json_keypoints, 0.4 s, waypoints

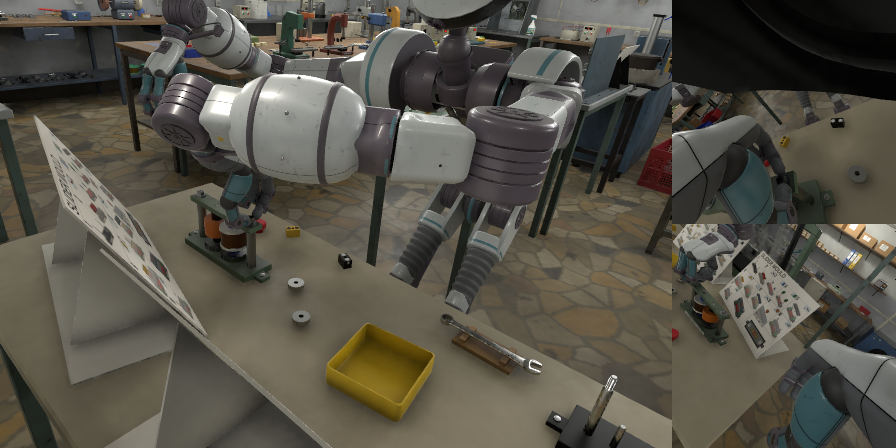R 575 -531 203, 0 0 -100, 94 35 0, 51, tips 21 22 153, 30 93 155, 6 94 154. L 690 -72 112, 1 -2 -100, 96 29 1, 5, tips 25 -40 133, 27 -76 135, 9 -54 93. Base. Camera 1152 532 514, -67 -57 -47, -67 74 7
{"right": {"points": [574.4, -530.6, 323.4, 541.5, -543.2, 203.4, 607.8, -518.6, 203.5], "thumb": [21.3, 22.3, 152.8], "index": [30.2, 93.4, 154.5], "middle": [5.9, 93.6, 154.1]}, "left": {"points": [688.1, -69.9, 231.7, 701.5, -68.2, 111.8, 677.7, -75.4, 111.6], "thumb": [24.5, -39.9, 133.4], "index": [26.8, -76.3, 135.4], "middle": [8.7, -54.0, 92.6]}, "base": [0.0, 0.0, 0.000]}

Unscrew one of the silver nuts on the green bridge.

{"right": {"points": [573.7, -530.6, 323.5, 541.1, -543.0, 203.4, 607.3, -518.3, 203.7], "thumb": [21.3, 22.4, 152.8], "index": [29.9, 93.5, 154.5], "middle": [5.7, 93.9, 154.0]}, "left": {"points": [686.7, -73.3, 232.3, 698.8, -74.6, 112.3, 674.6, -70.7, 112.4], "thumb": [24.6, -40.5, 133.2], "index": [26.9, -76.2, 135.4], "middle": [8.7, -54.0, 92.7]}}
